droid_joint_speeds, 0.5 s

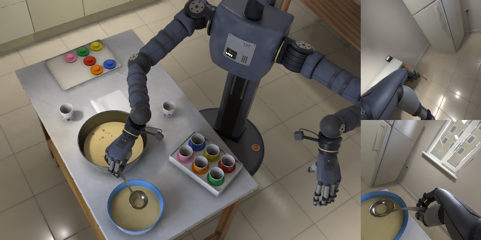R joints 69 20 -56 67 26 -64 50, 774 -141 211, 27 5 -96, 96 -13 26, 5, tips 15 41 124, 24 66 125, 7 57 125, -10 41 61, -21 41 55. L joints 108 75 -89 100 -113 86 -127, 540 471 337, 0 0 -100, -85 -52 0, 96, tips 15 12 123, 21 -106 124, 4 -106 125, -13 -107 122, -28 -104 102. Torso joints 655. Base. Camera 1346 322 1522, -54 -24 -80, -49 87 8

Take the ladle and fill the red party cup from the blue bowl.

[0.19, -0.32, -0.19, -0.43, -0.13, -0.12, -0.23, 1.00, 0.000, 0.000, 0.000, 0.000, 0.000, 0.000, 0.000, 0.000, 0.000, 0.000, 0.000, 0.000, 0.000, 0.000, 0.000, 0.00, 0.00, 0.00, 0.00, 0.00, 0.01, 0.01, 0.00, 0.000, 0.000, 0.000, 0.000, 0.000, 0.000, 0.000, 0.000, 0.000, 0.000, 0.000, 0.000, 0.000, 0.000, 0.000, 0.000, 0.000, 0.000, 0.000]
